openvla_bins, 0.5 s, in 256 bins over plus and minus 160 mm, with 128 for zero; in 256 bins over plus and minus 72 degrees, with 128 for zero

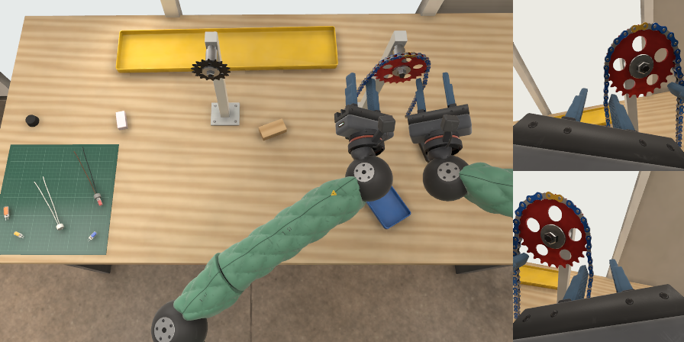R 365 -183 860, 0 -95 32, 89 -14 -43, 40. L 217 -183 861, 1 -95 32, 91 14 40, 40. Base. Camera 1053, -1 -32 -95

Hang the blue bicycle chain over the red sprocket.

132 167 114 128 128 128 93 123 167 114 128 128 128 93 128 128 128
